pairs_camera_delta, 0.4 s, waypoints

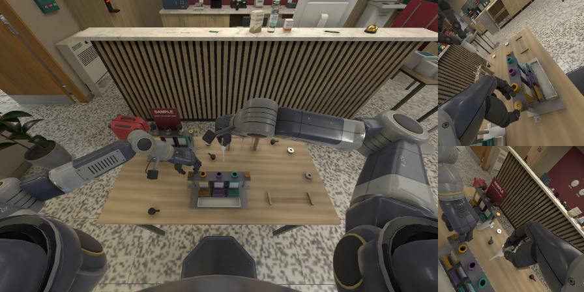R 16 -18 523, -2 56 82, -43 -75 50, 3, tips 15 36 124, 24 54 126, 7 54 124, -10 43 56, -22 42 51. L -126 107 620, 0 61 79, -98 16 -12, 30, tips 16 -24 124, 23 -69 126, 6 -70 125, -10 -41 66, -22 -39 60. Base. Head 0 52. Camera 727, 0 -61 -79

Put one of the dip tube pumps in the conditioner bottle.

R: position x=-15 y=+49 z=-1 rotation rx=-0.4 ry=-3.4 rz=-3.8 grip=-3 thumb thumb_x=+2 thumb_y=+10 thumb_z=-4 index index_x=-2 index_y=-8 index_z=-3 middle middle_x=-1 middle_y=-3 middle_z=-1 ring ring_x=+0 ring_y=+0 ring_z=+0 little little_x=+1 little_y=+0 little_z=+0 | L: position x=+0 y=+0 z=+0 grip=-1 thumb thumb_x=+0 thumb_y=+0 thumb_z=+0 index index_x=+0 index_y=+0 index_z=+0 middle middle_x=+0 middle_y=-1 middle_z=+0 ring ring_x=+0 ring_y=+0 ring_z=+0 little little_x=+0 little_y=+0 little_z=+0 | base forward=+0 left=+0 turn_left=+0.0
